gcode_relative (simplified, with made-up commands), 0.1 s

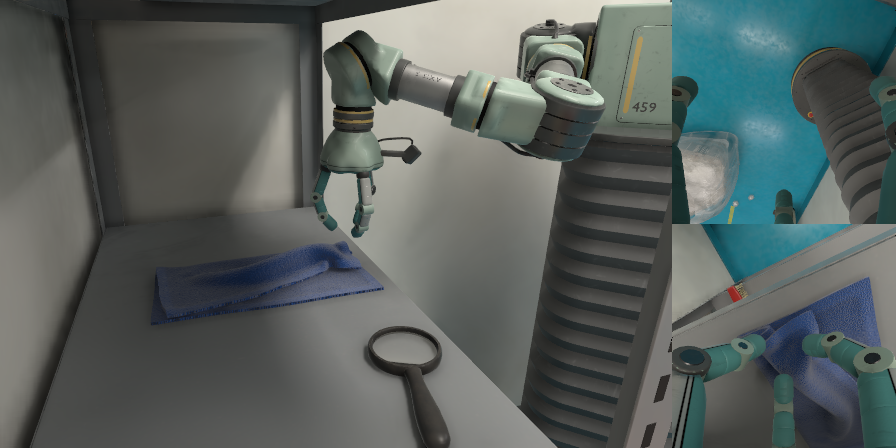R 452 -446 1022, -2 -4 -100, 99 -16 -1, 36, tips 0 -26 147, 23 13 147, -23 13 147. L 418 142 1151, 0 0 -100, 0 -100 0, 142, tips 0 82 147, 71 -41 147, -71 -41 147. Camera 1093 -154 1275, -84 -42 -34, -44 90 0

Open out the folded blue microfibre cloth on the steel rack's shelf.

T1 G91 G1 X2.0 Y3.5 Z-0.1 A-0.6 B0.3 C6.5 S36.5
